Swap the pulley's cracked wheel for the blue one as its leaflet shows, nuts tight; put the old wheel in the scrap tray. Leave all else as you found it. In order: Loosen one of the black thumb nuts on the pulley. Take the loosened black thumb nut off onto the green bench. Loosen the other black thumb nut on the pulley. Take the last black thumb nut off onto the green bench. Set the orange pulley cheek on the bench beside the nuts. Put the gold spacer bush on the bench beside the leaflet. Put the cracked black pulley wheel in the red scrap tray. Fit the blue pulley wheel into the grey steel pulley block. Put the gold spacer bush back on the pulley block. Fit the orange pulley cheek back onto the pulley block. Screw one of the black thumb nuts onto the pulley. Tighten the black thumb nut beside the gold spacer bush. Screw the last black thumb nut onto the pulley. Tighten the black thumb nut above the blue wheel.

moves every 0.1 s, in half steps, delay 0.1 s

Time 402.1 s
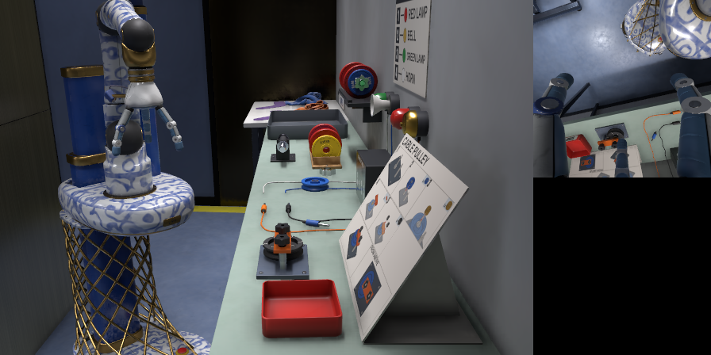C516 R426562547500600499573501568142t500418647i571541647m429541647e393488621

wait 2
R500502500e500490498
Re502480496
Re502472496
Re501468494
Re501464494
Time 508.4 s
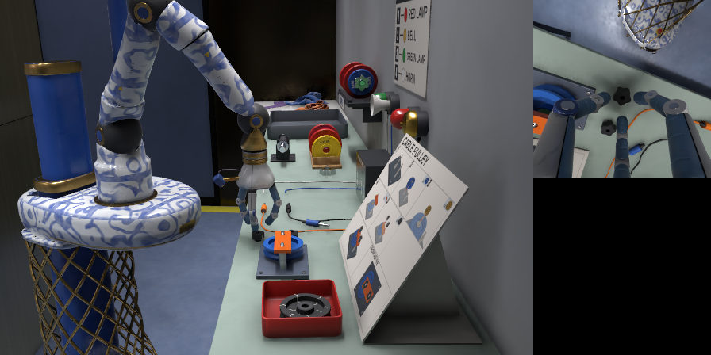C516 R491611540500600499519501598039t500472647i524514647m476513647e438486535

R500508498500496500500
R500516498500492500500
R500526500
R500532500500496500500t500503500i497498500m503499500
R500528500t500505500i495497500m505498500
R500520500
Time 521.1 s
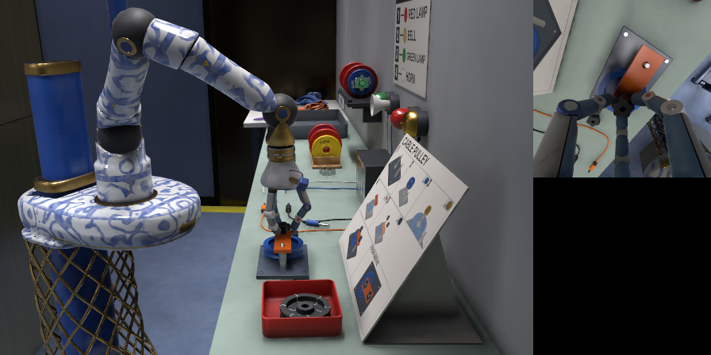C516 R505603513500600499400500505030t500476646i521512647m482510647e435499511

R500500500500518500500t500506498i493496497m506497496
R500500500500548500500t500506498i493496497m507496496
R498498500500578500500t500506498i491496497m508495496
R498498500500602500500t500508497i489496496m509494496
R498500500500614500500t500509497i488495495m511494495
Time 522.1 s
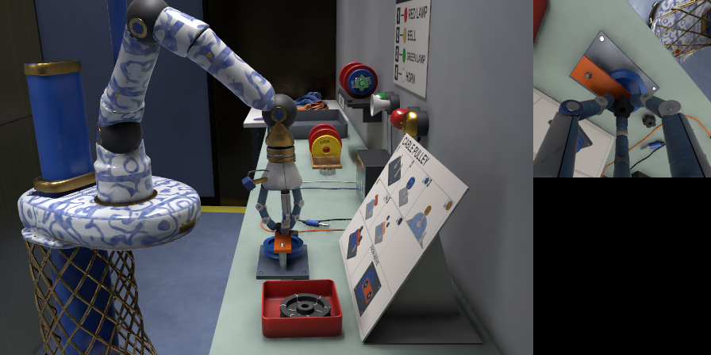C516 R505603512500600499493501600025t500479646i518510646m483509646e440493523

R500500500500616500500e510492523
R500500500500614500500
R500500500500616500500
R500500500500614500500
R500500500500614500500
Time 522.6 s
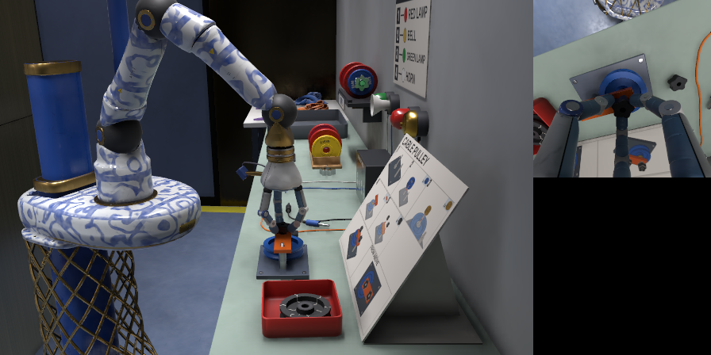C516 R505603512500600499583501555025t500479646i518510646m483509646e443490530

R502500500500614500500
R502500500500614498500
R502500500500616498500i486496494
R500500498500616500500
R502500498500614500500
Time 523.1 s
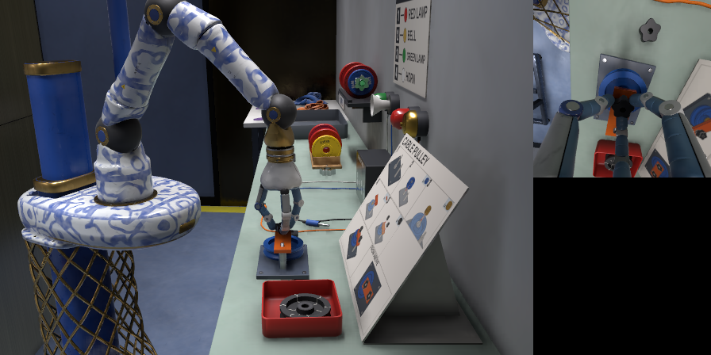C516 R505603513500600499590499456025t500479646i518510646m483509646e446489537

R502500498500616500500
R500500498500616498500
R500502496498614500500
R500500496498616500500
R500500496498616500500
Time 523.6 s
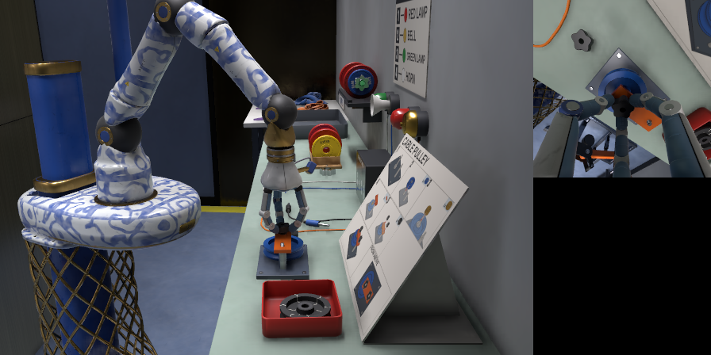C516 R505603513500600499507499400025t500479646i518510646m483509646e450489544

R498502496500616500500
R498502496500616500500
R498502496498614500500
R498502496498614500500
R498502496500616500500e512504521
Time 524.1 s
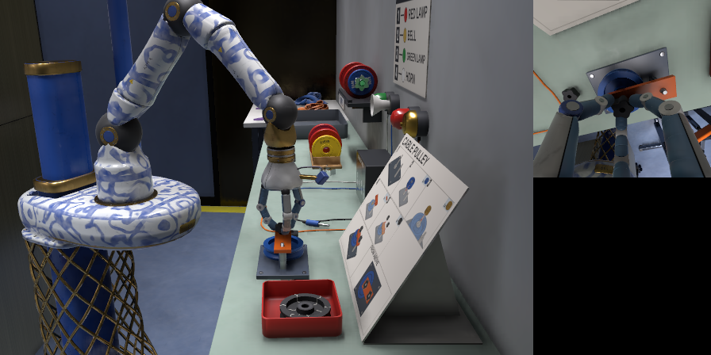C516 R505603513500600499417500444025t500479646i518510646m483509646e453490551

R498502496500616500500
R496502496500616500500
R496502498498608500500t499511495i487496495m512495495
R496502498498594502500
R498502498500566502500t500505498i494498498m506497498e519516532
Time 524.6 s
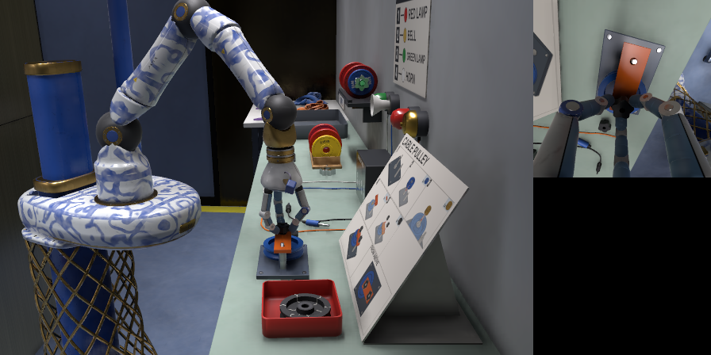C516 R505603513501600499409501540025t500479646i517511646m482509646e457491557

R498502498500530500500t500499500i500499500m500499500
R498500498500506500500i501500500m499500500e510508515
Rt500498500i501500499e509506511
R498502500500478502500t500498500i502501499m499501499
R498502500500448502500t500497500i503502500m499501499
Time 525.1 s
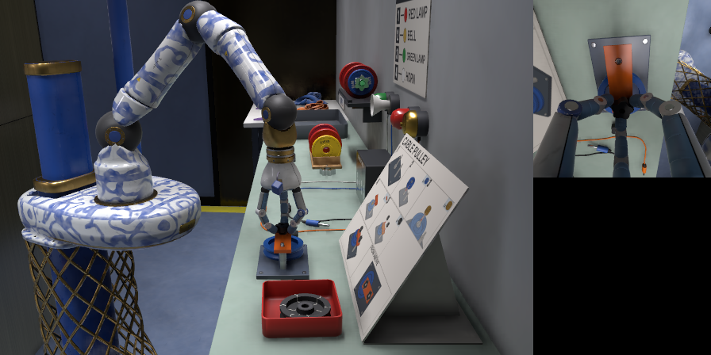C516 R505603513501600499418501557028t500477646i518511646m479510647e460494562

R498500500500420500500t500496500i503502500m498502499
R500500500500400500500m498502500
R500500500500388500500t500499500m500502500
R500498500500386500500
R500498500500386500500i502501500m500501500
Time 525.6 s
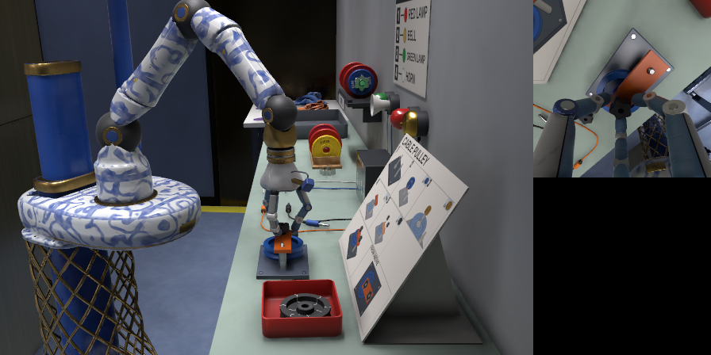C516 R505603513500600499402500479035t500473646i521513645m477512646e457492557

R500498500500386500500t500499500i502501501m499501500
R500500500500386500500m499501500
R500500500500384500500
R500500500500386500500i501500500m500501500
R500500500500388502500i501500500
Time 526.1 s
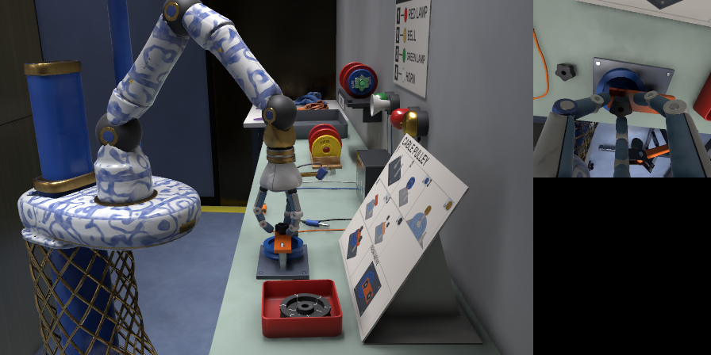C516 R505603513500600499469499405038t500473646i523514646m476513646e453490550

R500500500500386502500
R500498500502386500500
R500498500502384500500
R500500500500386500500
R500500500500386500500
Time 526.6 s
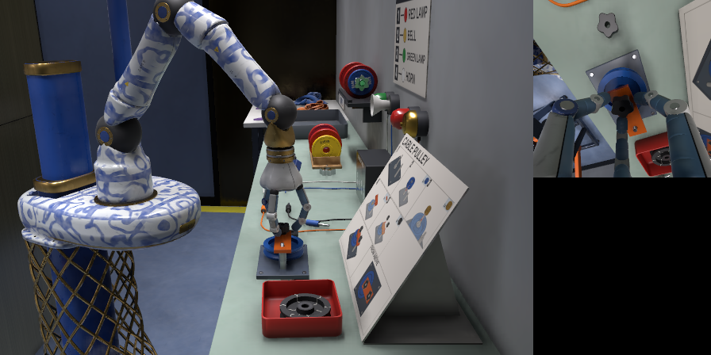C516 R505603512500600499566499425039t500472646i524514646m476513646e450489543

R500500500500386502500
R500500500500386502500
R500500502500386500500
R500500500500386500500
R500498500500386500500
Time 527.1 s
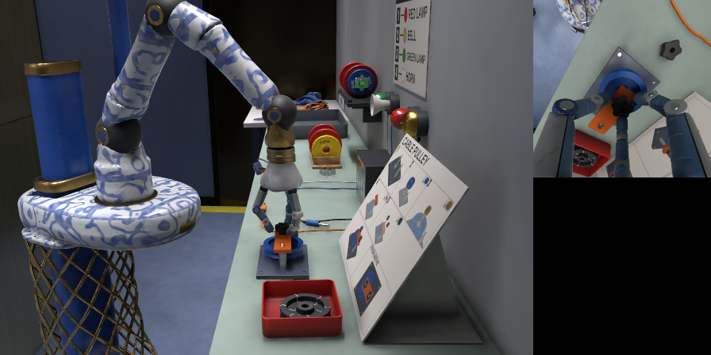C516 R505603513500600499598500520039t500472646i524514646m476513646e446489537

R500500500500386500500
R500500500500386500500
R500498500500386500500
R500498500500386502500
R498500502500384502500
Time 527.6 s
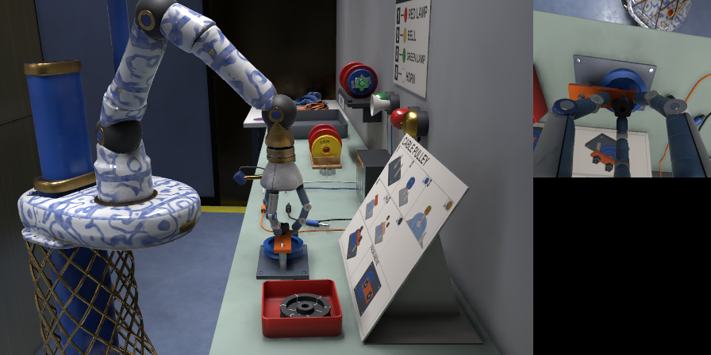C516 R505603512500600499532501595039t500472646i524514646m476513646e443490530

R500500502500386500500
R500500500500386500500
R500500500500388500500
R500500500500388500500
R498498500500384500500
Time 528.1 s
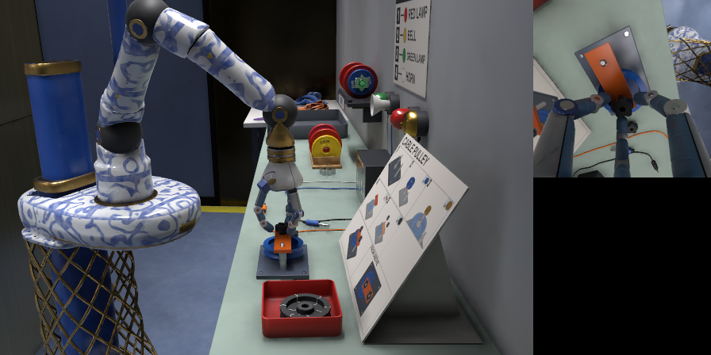C516 R505603513500600499435501576039t500472646i524514646m476513646e440493522

R500498500500392500500t500504500i496498500m503498500
R500500500500406500500e482524458
R500500500502434500500m503498500e482526456
R500500500502470500500t500504500i496498500m504498500
R500500500t500504500i497498500
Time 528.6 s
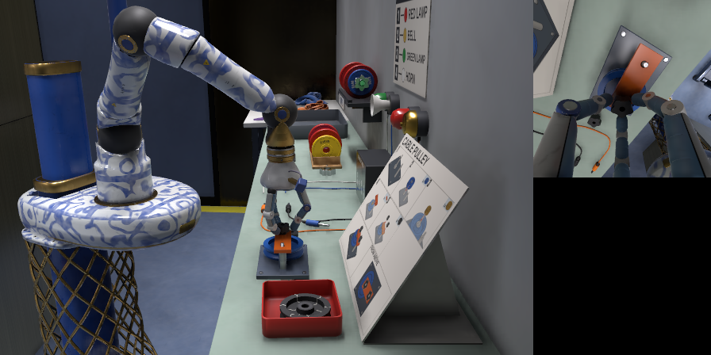C516 R505603512500600499400500506032t500476646i520512646m479512646e435498512

Ri496498500m500501500
Rt500504500i501500500m499501500
R500500500500518500500t500501500i497498499m503498499
R500500500500548500500t500507497i490494495m511494495
R500500500500580500500t500511494i483490491m518490492
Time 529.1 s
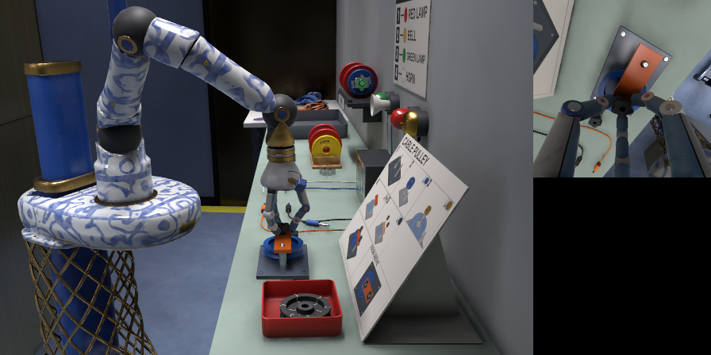C516 R505603513500600499401500515028t500480647i520511647m480512646e435498512

R500500500500600500500t500515493i480489489m519489490
R500500498500612500500t500516492i479488488m520488489
R498500498500614500500
R498500498500614500500
R498500498500616500500
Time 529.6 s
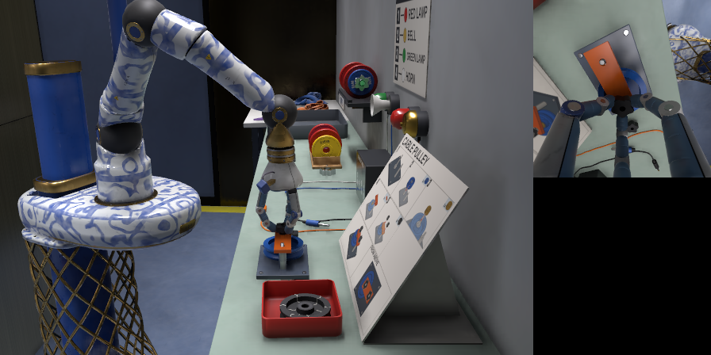C516 R505603513501600499453501588024t500481646i517511646m482510646e438494520

R498500498500616502500
R498500500500616502500
R498500500500616500500i481487489
R498500500500616500500
R498500500500614500500
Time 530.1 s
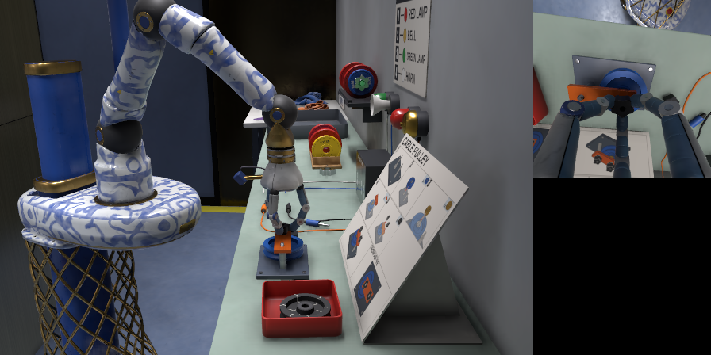C516 R505603512501600499553500585024t500481646i517511646m482510646e442491528

R498500500500614500500
R498500500500616500500
R498500502500618500500
R498500502500616500500
R498500502500614500500
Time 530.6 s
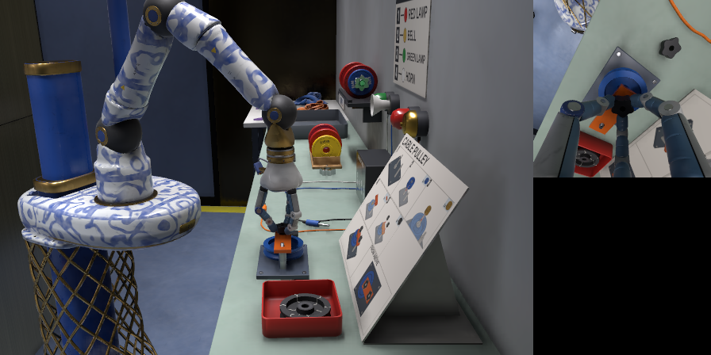C516 R505603512500600499600500496024t500481646i518510646m482510646e446489535

R500500502500616500500e510500519
R500500502500614500500
R500500500500614500500
R502502500500614500500
R502502500500616498500
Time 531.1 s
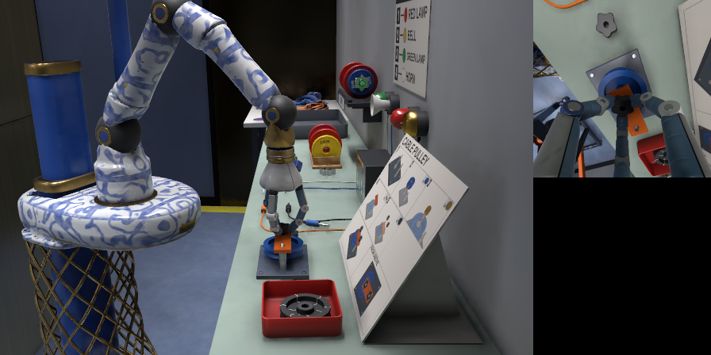C516 R505603512500600499547499412024t500481646i518510646m483510646e449489541

R502500500500616498500i481487488m518489490
R502500500500616500500
R502502498498614500500
R502502498498614500500
R502502498500616500500
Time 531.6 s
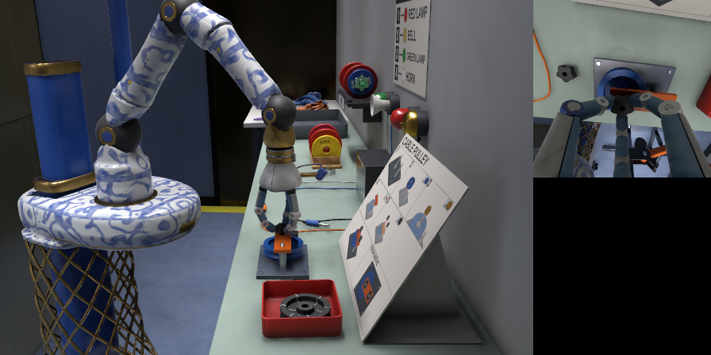C516 R505603513500600499447499415024t500480646i518510646m482510645e452490548

R502502496500616500500
R502500496498614500500
R501502494498616500500
R499502494498616500500
R499502492498610500500
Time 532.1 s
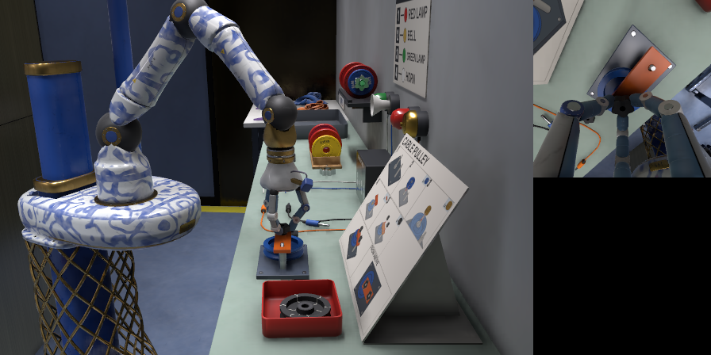C516 R505603514500600500400500502024t500480646i518509646m483511645e456491555

R499502492498596500500i479489489m515487491
R497502490498568500500i478490489m513485491
R495502490500534500500t501516492i476492489m511484492
Rt501516492i476493488m512490492
hold
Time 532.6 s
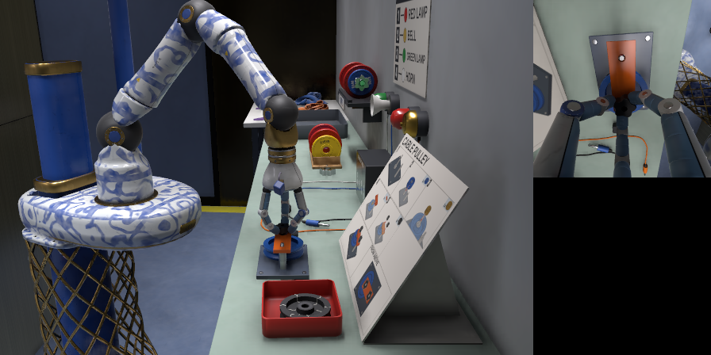C516 R506603513501600499419501559022t500481646i521506646m486509645e459493561

hold
R491500493t500508497i487496495m506494497e505504506
Rt500499500i500499500m500499500e507504509
Ri501500500m499500500
Rt500499499i502501500m500500499e507504507
Rt500499499i503502500m501501499
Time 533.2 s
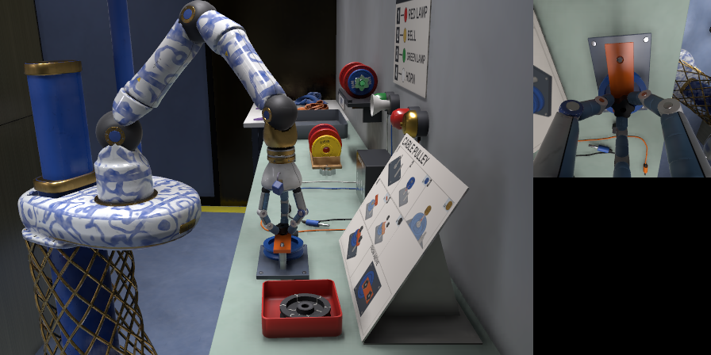C516 R505603513501600499419501559026t500478646i520506646m482509646e460493562

R498500498t500498500i503502500m501501499
R498486498t500497500i503502500m500502499
R498472498500494500500
R500462504500480500500m502502499
R503462508500462502500i501501500m500501500
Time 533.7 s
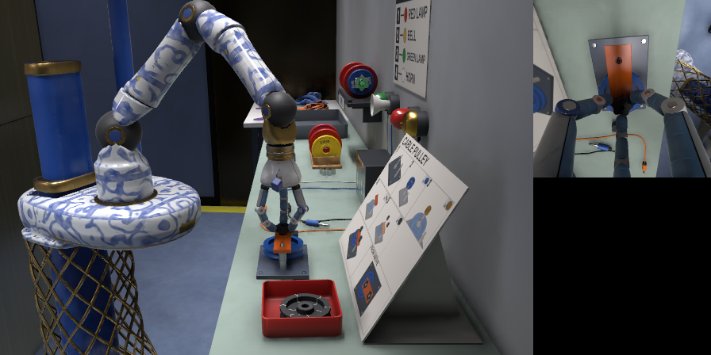C516 R505600512501600499419501558033t500475646i524508646m480511645e459493563

R504474516500430502500t500499500i500503500m497501501
R504488522500402500500t500498501i499504501
R506496523500388500500i499504501m496501502
R507498525500384500500
R507500525500386500500
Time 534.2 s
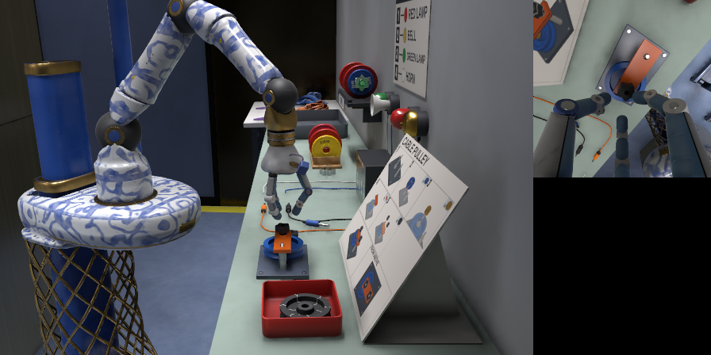C516 R506595517500600499400500494037t500473646i524512646m478513646e453488561

R505498526500384500500i500501500m499501500
R506498523500384502500
R506500523500384502500
R506500523500388500500
R504500524502386500500
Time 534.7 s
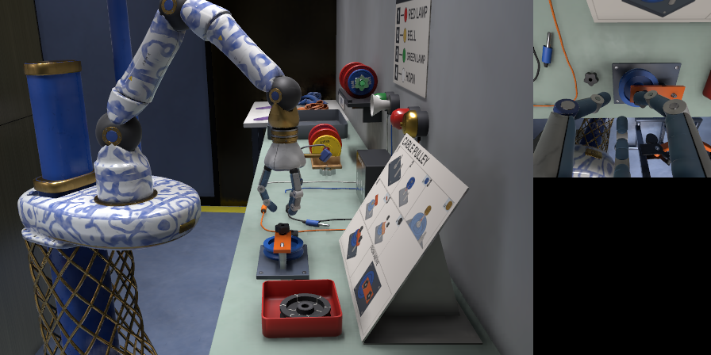C516 R508595523500600499455499411039t500473647i524514647m476514647e450486557

R505500526502386500500
R507500525500384500500
R507498525500384500500
R506498523500386502500
R506500523500386502500
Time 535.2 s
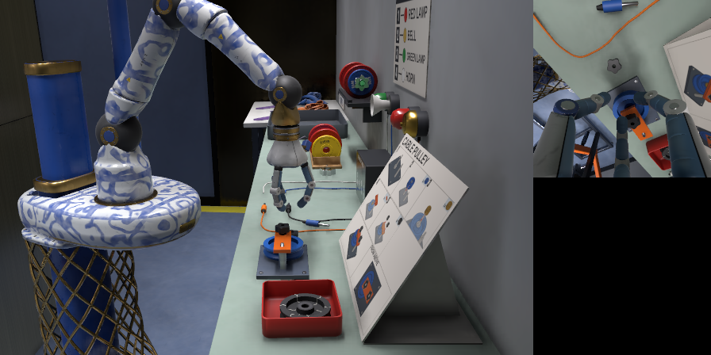C516 R509595530501600499555498416039t500473647i524514647m476514647e447485554

R506500523500384502500
R504500524500384500500
R504502524502386500500
R504514524502396500500
R506528520500410500500
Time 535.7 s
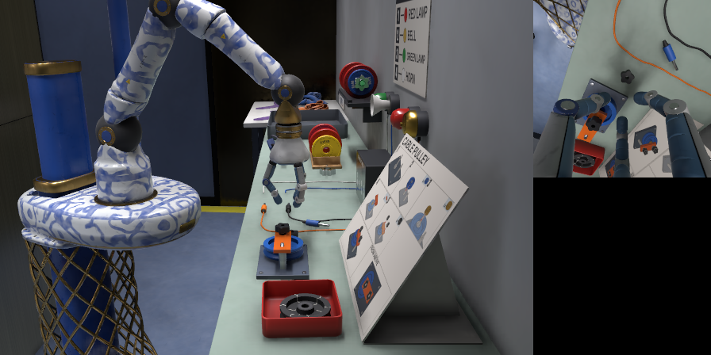C516 R511595536501600499600499505039t500473647i524514647m476514647e446485551

R503552512500442500500
R501568506500470500500
R500564502
R500544502
R498522500
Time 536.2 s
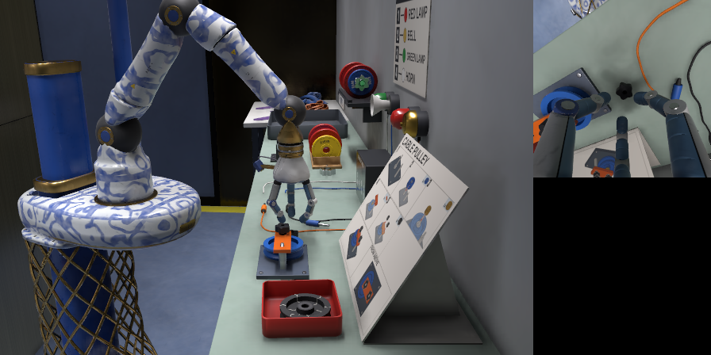C516 R512608539500600499587500550039t500473647i524514647m476514647e453490547

hold
hold
R500498500
hold
hold
R500506504
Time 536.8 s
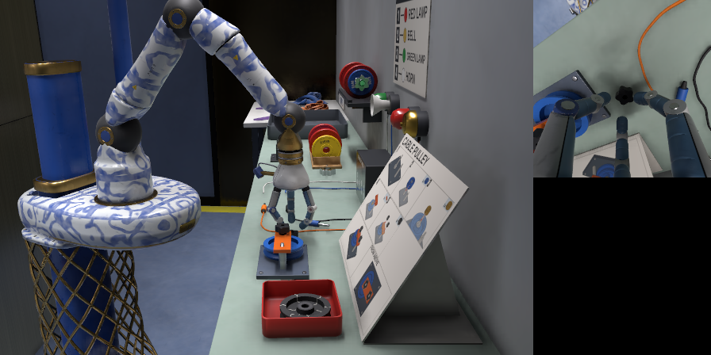C516 R512611539501600499587500550039t500473647i524514647m476514647e454491546

R501514506
R501524506
R500530504t500503500i497498500m502499500
R500528504t500505500i495497500m504498500
R498520502t500505500
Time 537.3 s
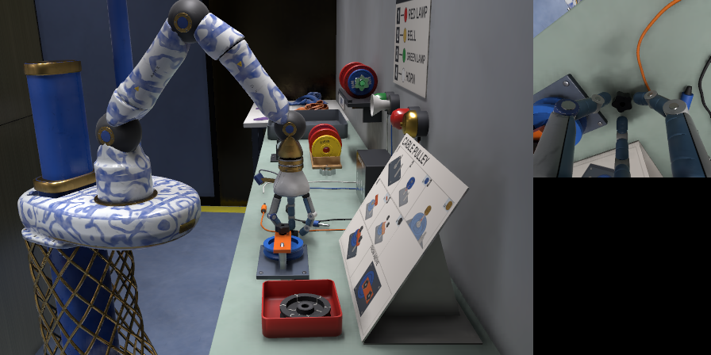C516 R512617540500600499587500550037t500474647i523513647m477514647e457493546

R498510500t500505500i495497500m504498500
R500504500t500505500i495497500m504497500
Rt500505500i495497500m504497500
R500500500t500503499i496498498m503498499
Rt500507496i491495495m508496496
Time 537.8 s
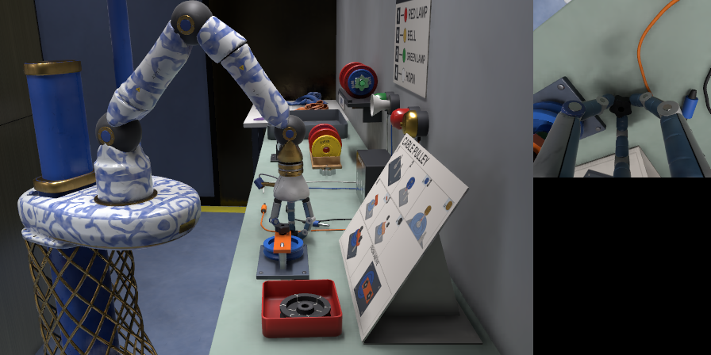C516 R512618540501600499587500550027t500479648i518510648m480511647e458494546

Rt500511494i487492492m513493493
Ri486491493m514492493
hold
R500498500
R500486500i487492493
R500472500
